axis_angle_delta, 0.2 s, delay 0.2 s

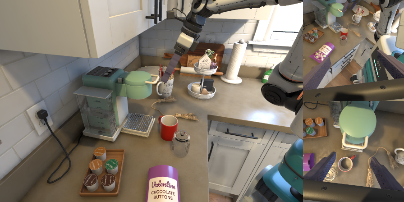R 295 -544 310, 28 -27 -92, -70 -71 0, 96. L 326 54 497, -20 -76 -62, -94 -2 33, 128. Camera 656 -41 574, -42 -73 -54, -87 50 0

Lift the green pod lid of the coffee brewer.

right position: 0.4 -0.4 -1.1; rotation: -0.71 -0.71 0.00 4.7; gripper: 5.7
left position: 0.0 0.0 0.0
